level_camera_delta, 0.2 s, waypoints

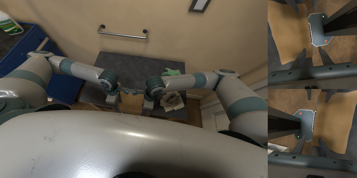R 62 641 144, -12 97 -19, 17 21 96, 54. L -100 641 170, 5 97 -22, -17 -21 -96, 54. Base. Camera 1471, 0 91 41, 100 0 0

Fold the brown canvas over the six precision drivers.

R507498555510500498512 L512497554510500498513 B500500500
